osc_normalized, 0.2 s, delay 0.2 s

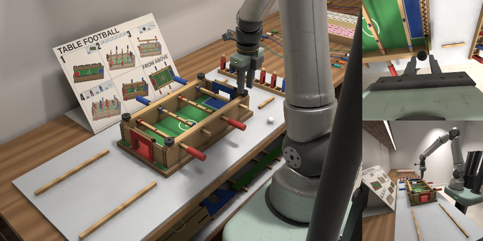R 368 -242 131, 0 0 -100, -6 -100 0, 34. Base. Camera -189 637 715, 57 -59 -57, -74 -67 -4

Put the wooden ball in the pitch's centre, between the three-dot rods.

[-0.231, -0.096, -0.122, -0.002, -0.003, 0.047, 0.32, 0.000, 0.000, 0.000]
